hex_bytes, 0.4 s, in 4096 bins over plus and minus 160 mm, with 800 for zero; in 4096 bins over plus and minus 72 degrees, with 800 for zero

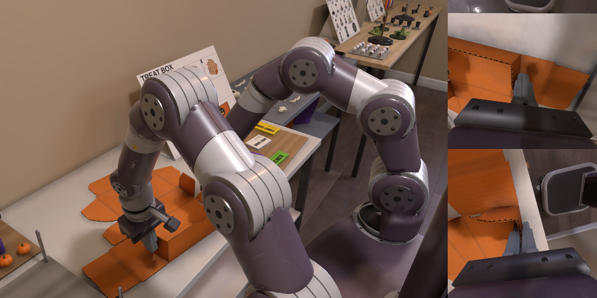R 13 683 750, 0 100 0, 73 0 -68, 7. L -147 677 639, 8 99 15, -67 16 -73, 0. Base. Camera 1526, 2 53 85, 100 -4 0

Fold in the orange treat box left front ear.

8047FF801800800800FFF8985A485E7DD82A7FBFFF800800800
